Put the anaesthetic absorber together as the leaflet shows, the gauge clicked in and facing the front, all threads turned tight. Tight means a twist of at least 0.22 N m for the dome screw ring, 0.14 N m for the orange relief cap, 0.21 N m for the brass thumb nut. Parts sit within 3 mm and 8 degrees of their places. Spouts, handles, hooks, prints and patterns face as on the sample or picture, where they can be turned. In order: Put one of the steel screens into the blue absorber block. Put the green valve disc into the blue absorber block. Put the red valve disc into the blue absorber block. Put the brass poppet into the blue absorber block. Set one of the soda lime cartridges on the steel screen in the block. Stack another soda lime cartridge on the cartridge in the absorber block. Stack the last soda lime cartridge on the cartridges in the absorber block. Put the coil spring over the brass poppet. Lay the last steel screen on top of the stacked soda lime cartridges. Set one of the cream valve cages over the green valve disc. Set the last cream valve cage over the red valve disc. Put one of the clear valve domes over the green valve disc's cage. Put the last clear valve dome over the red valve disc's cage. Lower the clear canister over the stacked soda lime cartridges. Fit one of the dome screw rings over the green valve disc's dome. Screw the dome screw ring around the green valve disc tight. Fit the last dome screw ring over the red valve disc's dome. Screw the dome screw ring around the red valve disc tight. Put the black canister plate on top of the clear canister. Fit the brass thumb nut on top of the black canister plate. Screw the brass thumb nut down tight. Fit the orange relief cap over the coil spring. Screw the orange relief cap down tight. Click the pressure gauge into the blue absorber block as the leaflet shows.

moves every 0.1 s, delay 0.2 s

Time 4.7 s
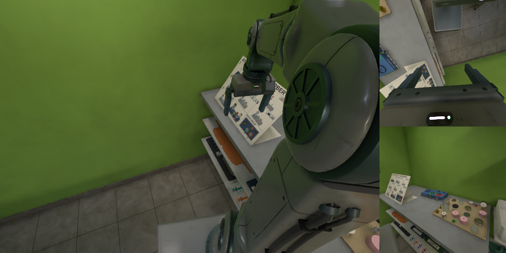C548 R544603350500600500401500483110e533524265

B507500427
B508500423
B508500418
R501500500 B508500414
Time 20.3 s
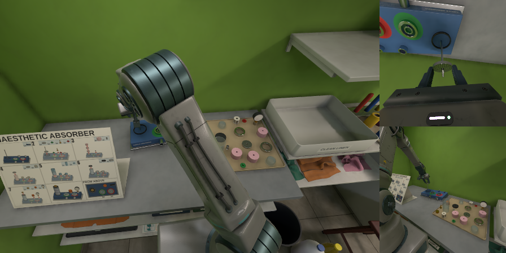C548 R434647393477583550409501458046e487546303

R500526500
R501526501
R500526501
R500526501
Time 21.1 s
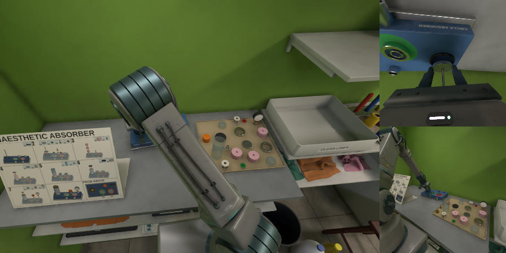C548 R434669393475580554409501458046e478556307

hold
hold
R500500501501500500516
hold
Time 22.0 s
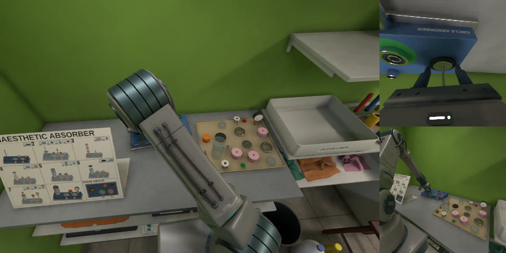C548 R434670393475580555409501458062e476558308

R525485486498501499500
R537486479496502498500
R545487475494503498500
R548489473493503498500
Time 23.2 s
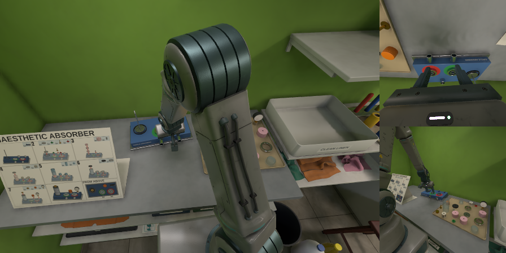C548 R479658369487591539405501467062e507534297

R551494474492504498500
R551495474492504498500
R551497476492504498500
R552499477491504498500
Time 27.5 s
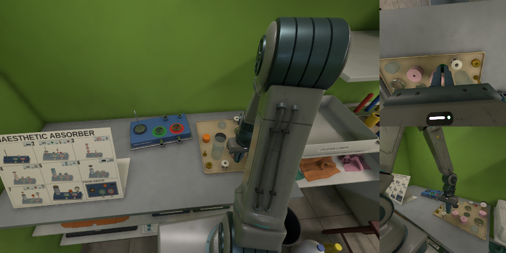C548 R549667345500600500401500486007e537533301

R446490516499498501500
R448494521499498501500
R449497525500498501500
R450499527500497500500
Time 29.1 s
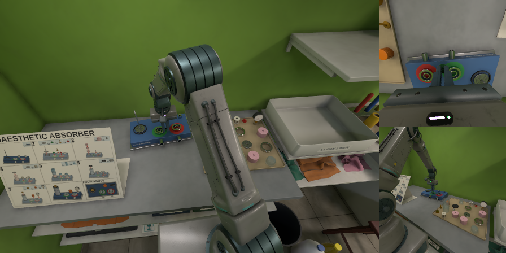C548 R468663384500600500403500474007e500552321

hold
R499501501
hold
hold
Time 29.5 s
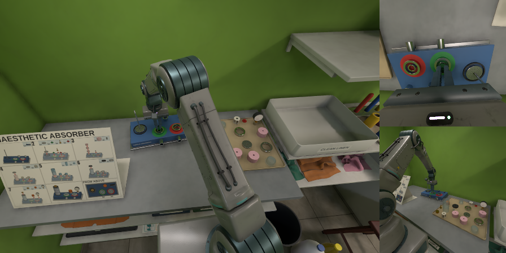C548 R460666389500600499403500474007e496559325

R500501500
R500502500
R500502500
R500502500
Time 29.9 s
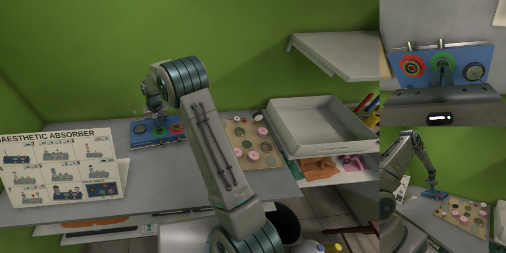C548 R460667389500600500403500474007e496559325

R501503500
R501505500
R500505500
R500504500
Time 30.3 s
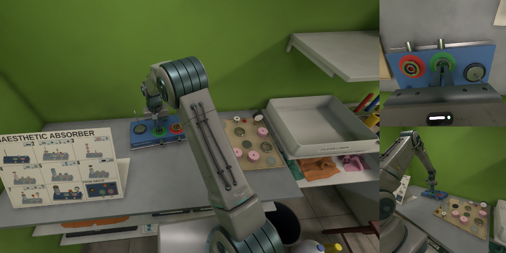C548 R460668389500600500403500474007e496559326

R500503500
hold
R500502500
R500502500
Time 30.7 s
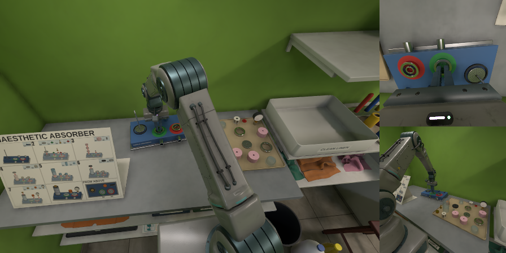C548 R460669389500600500403500474007e495560326

R500502500
hold
hold
R500501500500500500512
hold
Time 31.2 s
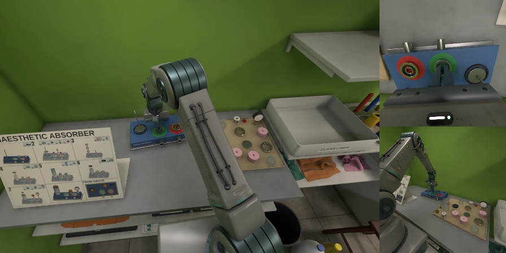C548 R460670390500600500403500474007e495560326

hold
hold
R502495500
R504487500
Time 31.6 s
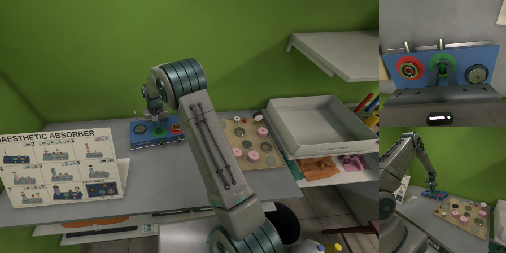C548 R460670389500600500403500474019e495560327

R515482503
R530483507
R545488511
R553492513500501500500
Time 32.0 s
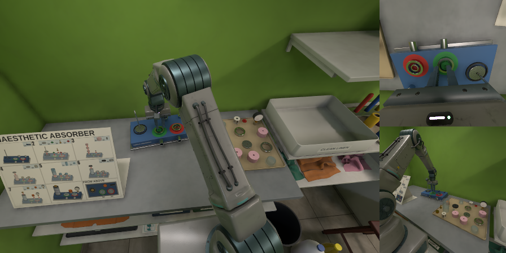C548 R464665390500600500403500474019e497558325

R556496514
R557498514
R557500514500501500500
R557500513
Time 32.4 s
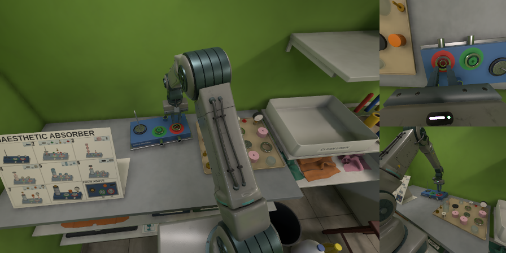C548 R485662396500600500403500475019e507554327

R557501513
R557502514
R557503514500501499500
R556503514
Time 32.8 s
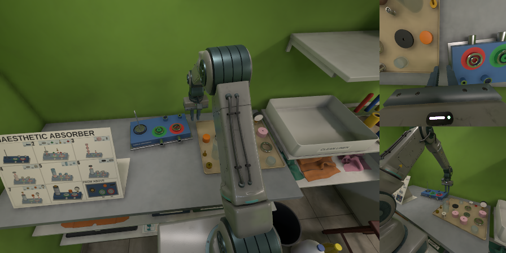C548 R508663402499600500403499476019e519554330

R556503513500501500500
R557504513501501500500
R557505514
R556504514500501500500
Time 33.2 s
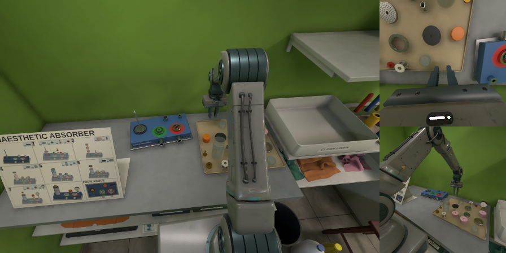C548 R531664408500600499403500477019e529556334

R556506514500501500500
R557507514
R555509513500501500500
R553511512
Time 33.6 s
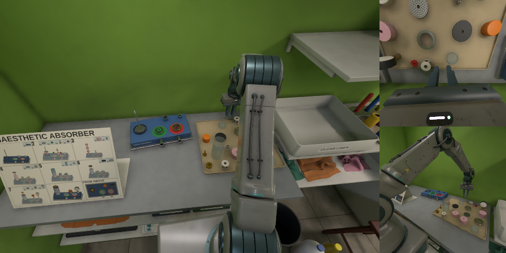C548 R554666414500600500402500478019e541562338

R544514510
R531516507
R516513504
hold
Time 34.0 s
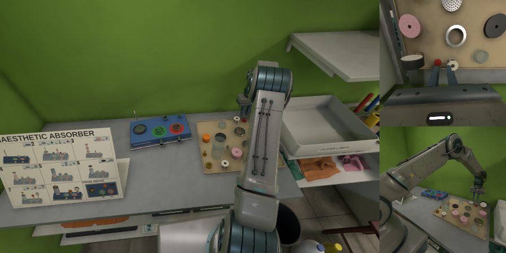C548 R574671419499600499402499479019e552572343

hold
hold
R500500500
R500502501
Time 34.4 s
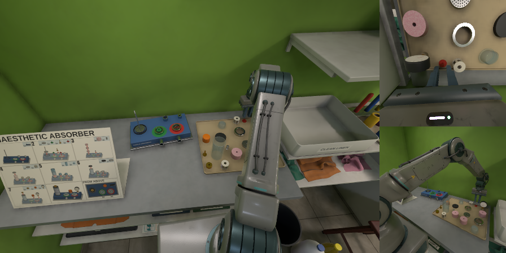C548 R577674420499600500402499479019e554575344

R500509501
R500516500
R500521500
R500520500
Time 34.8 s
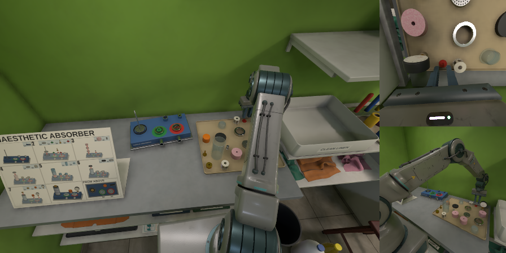C548 R577676420500600500402500479019e554576345

R500514500
hold
hold
hold
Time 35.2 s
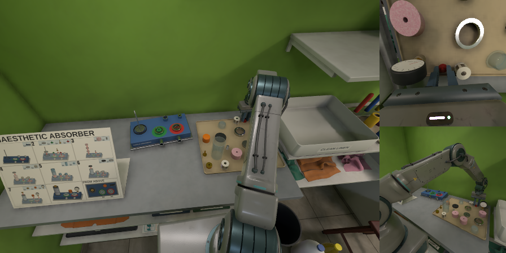C548 R577683420500600500402499479019e555580346

R500500500500500500488
hold
hold
hold
R500498500
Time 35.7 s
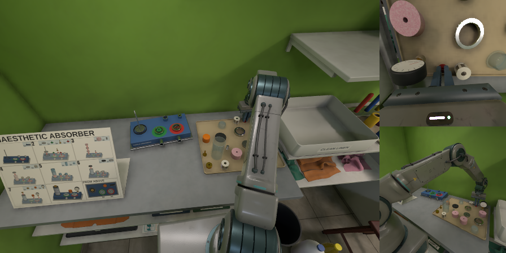C548 R577683420500600500402499479007e555580346

R499491500
R497481499
R488471497
R478465494
R464469492
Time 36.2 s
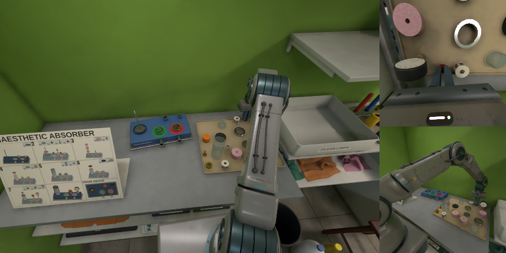C548 R576679420500600500402499479007e554578345

R455476489
R449486488500499500500
R448491487
R447495487500499500500
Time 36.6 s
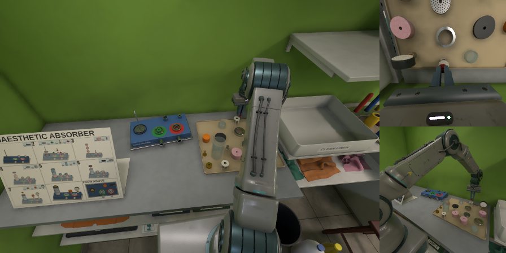C548 R563667416500600500402500479007e547567340

R446496487
R446497487500499500500
R446497487499499500500
R447498487499499500500
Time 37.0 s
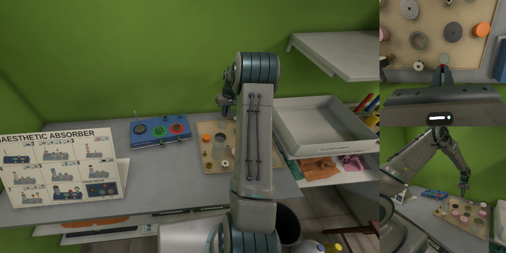C548 R542664411500600500403500478007e536559336

R447498487500499500500
R447499486
R446499487500499501500
R446500488
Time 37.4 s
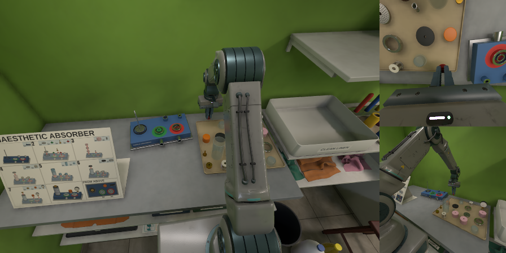C548 R520663405500600500403500476007e525555332

R447501487499499500500
R449502487
R452504488500499500500
R463506491
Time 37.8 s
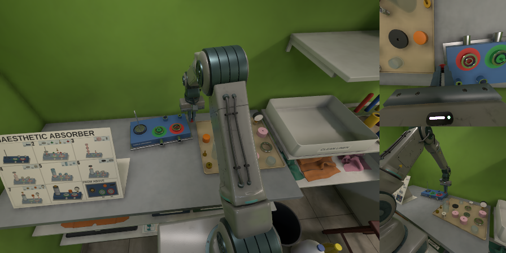C548 R498663399500600500403500475007e515554329

R476507494
R489505498
hold
hold
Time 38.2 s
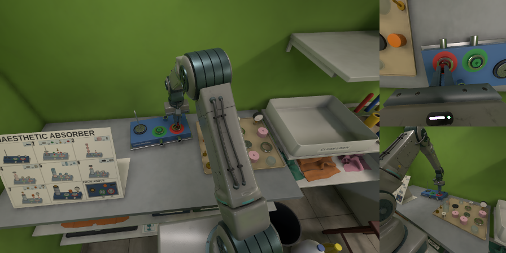C548 R483665395500600500403500474007e508555328

R500500499
hold
R500502499
R500504500
R500506500
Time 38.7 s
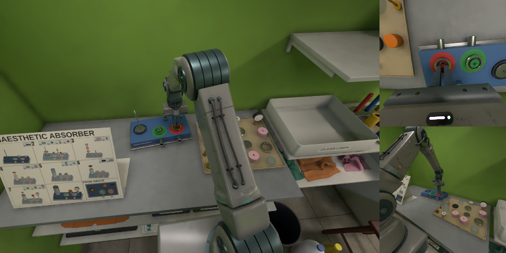C548 R482666395500600500403500474007e507555328

R500506500
R501504500
R501503500
R500502500
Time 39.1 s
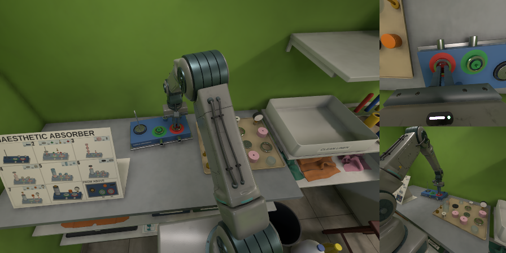C548 R482668395500600500403500474007e507556329

R500503500
R500502500
R500502500
hold
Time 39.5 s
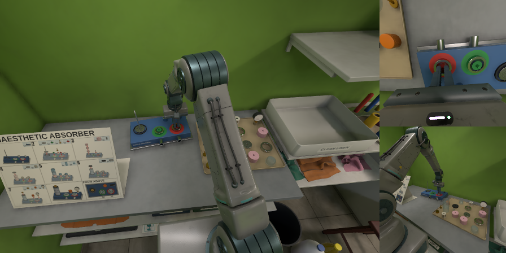C548 R482670395500600500403500474007e507557329

hold
hold
R500500500500500500512
hold
hold
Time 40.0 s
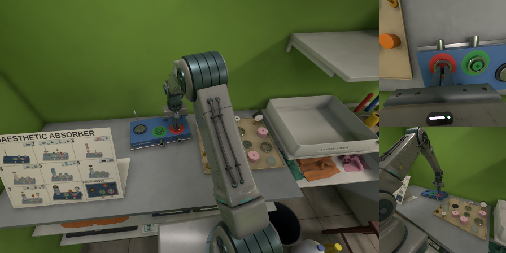C548 R482670395500600500403500474007e506557329

hold
R501495499
R502486498
R506482494500496500500
R512484488500490500500
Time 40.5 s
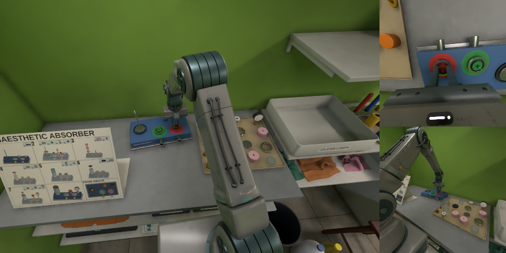C548 R482669395500600500403500474019e506557329

R517490484500485500500
R519495483500482500500
R518499483500481500500
R518501484500481500500
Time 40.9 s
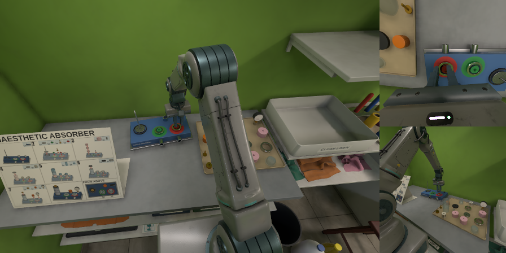C548 R486663391500600500407500463019e511551325

R518502483500480500500
R518502483500480500500
R517503483500480500500
R517504484500481500500
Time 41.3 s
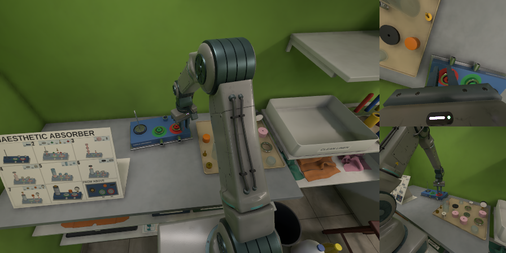C548 R494663384500600500421500439019e517547321

R518505484500481499500
R517504484500481500500
R517505484500480500500
R517505484500480500500
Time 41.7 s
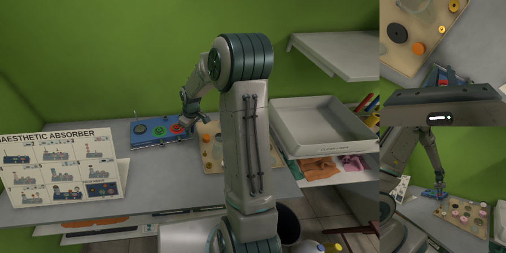C548 R501665377500600500441500420019e523543319

R518505484500480499500
R517505483500481500500
R518506483500481500500
R518507483500481500500
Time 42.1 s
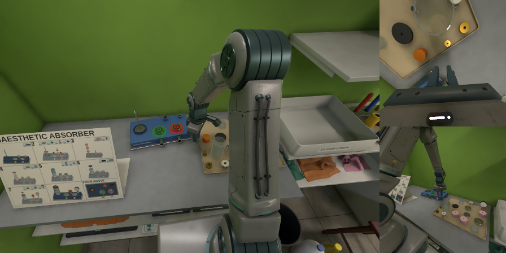C548 R508667371500600500466500406019e528541317

R517509485500484500500
R515511486500490500500
R511510489
R505505494500499500500
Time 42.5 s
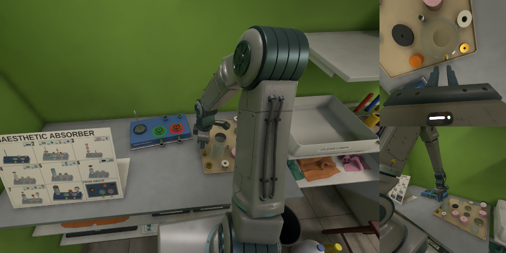C548 R515670364500600500491500400019e534540315

hold
hold
R500506502500500499497
R499513502500500500497
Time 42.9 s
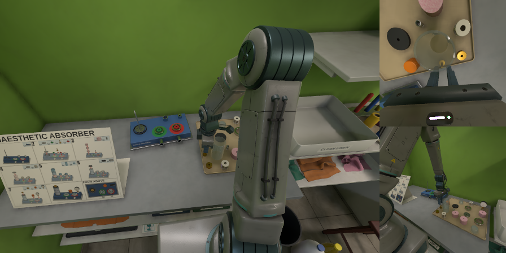C548 R518672361500600500495500400019e535540315

R499517502
R500515500
R500509500
hold
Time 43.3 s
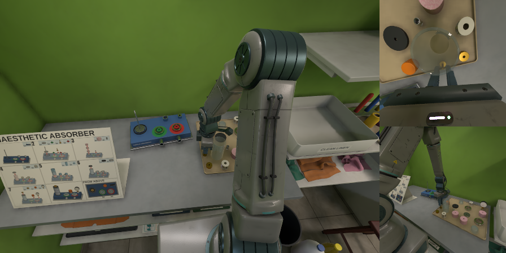C548 R518677362500600500495500400016e534543318

hold
hold
R500500500500500500484
hold
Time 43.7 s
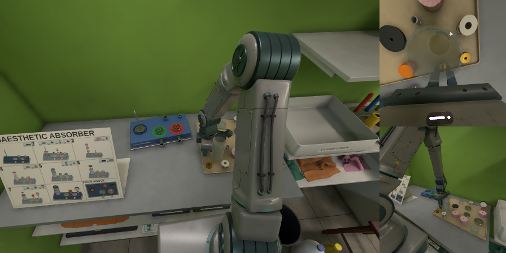C548 R518679362500600500495500400016e534544320

hold
hold
R499495500
R498485501
R493477506500504500500
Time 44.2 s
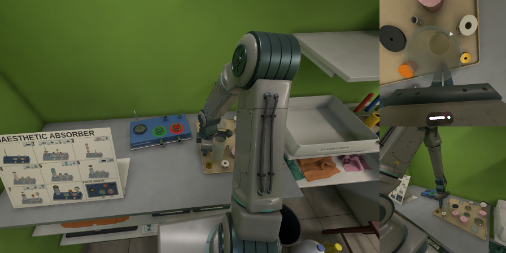C548 R518679362500600500495500400005e534544320

R486473514500510500500
R478476520499515500500e484496494
R475480524499518500500
R474485525500520500500
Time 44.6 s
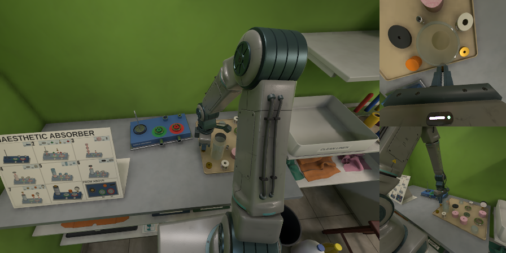C548 R515671365500600500489500401005e533541316

R474488525500520500500
R474490525500520500500
R473490525500520500500
R473490526500520500500
